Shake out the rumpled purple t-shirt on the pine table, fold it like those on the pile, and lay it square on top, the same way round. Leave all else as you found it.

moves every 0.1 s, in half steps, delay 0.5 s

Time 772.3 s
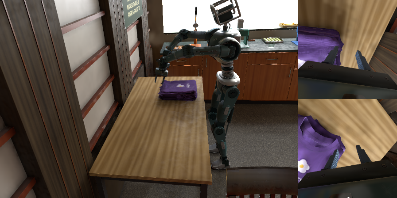C528 R516711785473596504437479575055e576631833 L507711732473596504406473521055e564629677

R553462504498506493500 L549462480495518493500
R550462504498506493500e523474523 L549462480495516493500
R550462504498504493500e522474520 L548462481495516493500
R549464503498504493500 L544464483495516493500
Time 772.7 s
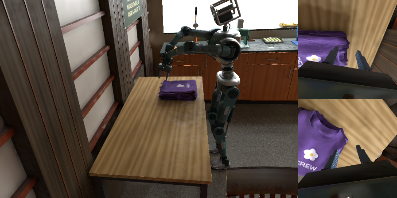C528 R526702786478598503438484577055e580625839 L517701729478598503407478530055e567619670

R529478502 L527478488
R507494501 L508494496500502497500
hold
hold
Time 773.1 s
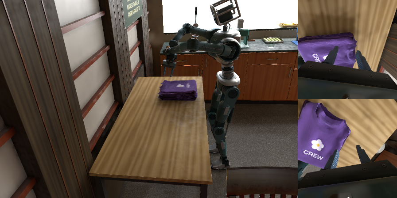C528 R537693787483599502441488580055e585619845 L528693724483599502411484543055e570613662

hold
hold
R500500500
hold
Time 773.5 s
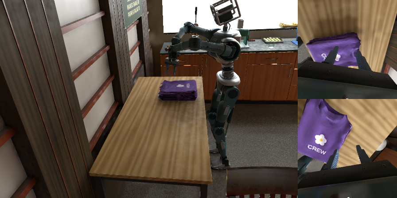C528 R542689787486599502442490581055e588617848 L533689722486599502413487548055e573610658

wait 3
R520494516498508499540 L513494477500506500540e513488477
R540488534498516499540 L529488454498512499540e526484454
R549486538498518499540 L533484445498514499540e532488443
R549486538497518498540 L533486445498514499540
R548486540497518498533 L532486443498514499537
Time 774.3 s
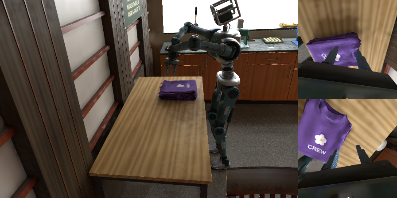C528 R542689787486599502442490581055e588617848 L533689722486599502413487548055e573610658

R546488539500518497500 L533488445497514498500
R547486537500518497500 L532486446497512498500
R547486537497518498500 L532486446498512496500
R546486539497518498500 L532486446500514497500
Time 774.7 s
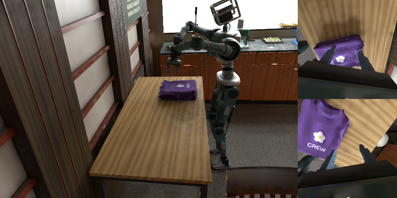C528 R550687793487599502450492586076e594616854 L537687714487599502417488554073e577608650

R543488536498516499500 L530488449498512499500e545500456
R527492521 L516494470498506499500e526498477
R509498507501502498500 L506498489498502499500
hold
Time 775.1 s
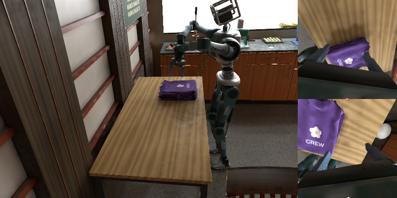C528 R560684801489599502462494592110e605617863 L545683702488599502423489563109e586608637

hold
hold
hold
hold
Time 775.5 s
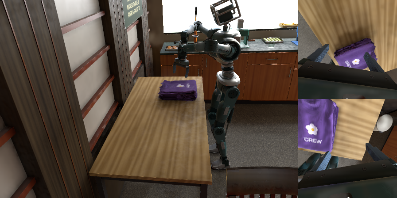C528 R569681808489599501472496596109e616620869 L551681692489599502428490569110e594608628

hold
hold
hold
hold
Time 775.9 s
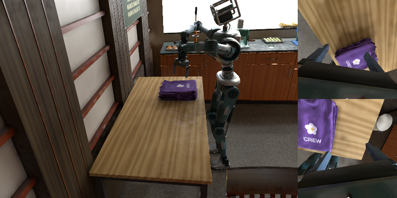C528 R569681808490599502472495596109e616620869 L551681692489599502428491569110e594608628

hold
hold
hold
hold
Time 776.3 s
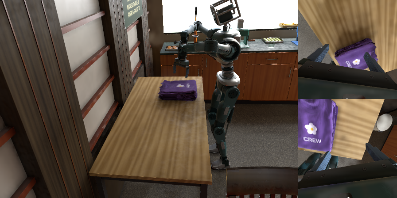C528 R569681808490599502472495596109e616620869 L551681692489599502428491569110e594608628

hold
hold
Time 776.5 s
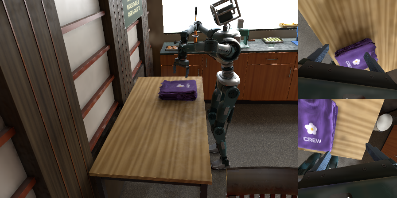C528 R569681808490599502472495596109e616620869 L551681692489599502428491569110e594608628

hold
hold
hold
hold
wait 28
done
